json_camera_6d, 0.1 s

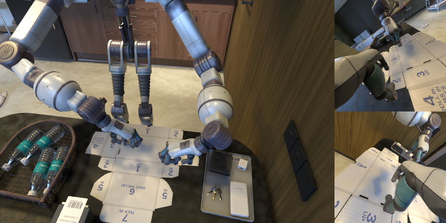R -186 155 1073, 0 72 70, 97 16 -16, 31, tips 24 22 136, 24 94 138, 8 55 93. L 33 218 981, -14 70 70, 99 7 13, 31, tips 24 -23 135, 24 -94 138, 8 -54 93. Base. Camera 910, 0 -72 -70
{"right": {"position": [-0.186, 0.155, 1.073], "rotation": [0.228, -0.678, 0.699, 0.974, 0.162, -0.160], "gripper": 0.031, "thumb": [0.024, 0.022, 0.136], "index": [0.024, 0.094, 0.138], "middle": [0.008, 0.055, 0.093]}, "left": {"position": [0.033, 0.218, 0.981], "rotation": [-0.045, -0.706, 0.706, 0.989, 0.068, 0.131], "gripper": 0.031, "thumb": [0.024, -0.023, 0.135], "index": [0.024, -0.094, 0.138], "middle": [0.008, -0.054, 0.093]}, "base": [0.000, 0.000, 0.000]}

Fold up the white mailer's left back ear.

{"right": {"position": [-0.187, 0.163, 1.081], "rotation": [0.230, -0.676, 0.700, 0.973, 0.164, -0.162], "gripper": 0.031, "thumb": [0.024, 0.022, 0.136], "index": [0.023, 0.094, 0.137], "middle": [0.008, 0.055, 0.093]}, "left": {"position": [0.033, 0.242, 1.004], "rotation": [-0.042, -0.704, 0.709, 0.990, 0.067, 0.125], "gripper": 0.031, "thumb": [0.024, -0.023, 0.136], "index": [0.024, -0.094, 0.138], "middle": [0.008, -0.054, 0.093]}, "base": [0.000, 0.000, 0.000]}
